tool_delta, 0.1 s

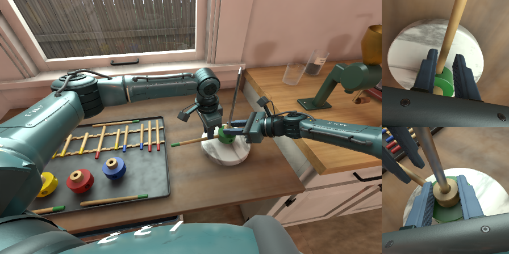R 136 450 445, -78 46 41, 46 0 89, 30. L 63 455 425, 11 99 5, -32 -1 95, 22. Base. Head 21 45. Camera 554, 0 71 71, 100 0 0

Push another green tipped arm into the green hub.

R500500500490500506489 L539512486498500480496 B500500500 E499500
